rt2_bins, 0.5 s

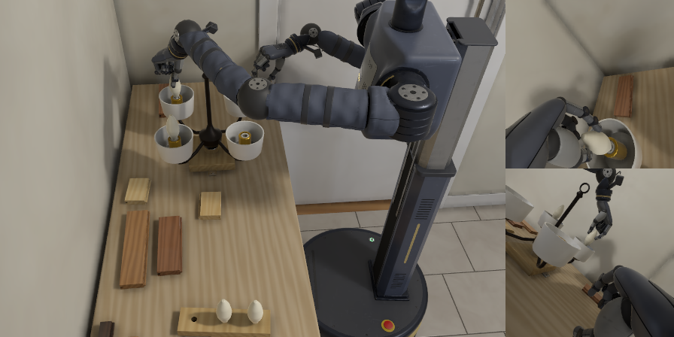R 393 -325 962, 47 24 -85, 76 38 53, 32, tips 15 14 124, 15 79 126, 6 44 74, -10 40 66, -21 39 60. L 652 -148 1066, 0 0 -100, -74 67 0, 3, tips -1 -35 124, 30 -61 125, 6 -45 70, -10 -42 61, -22 -41 56. Base. Camera 389 1093 1894, 2 -72 -69, -100 -3 0

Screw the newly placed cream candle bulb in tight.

0 128 128 128 128 128 128 170 128 128 128 128 128 128 128 128 128 128 128 128 128 128 128 128 128 128 128 128 128 204 138 137 128 119 120 128 128 128 128 128 128 128 128 128 128 128 128 128
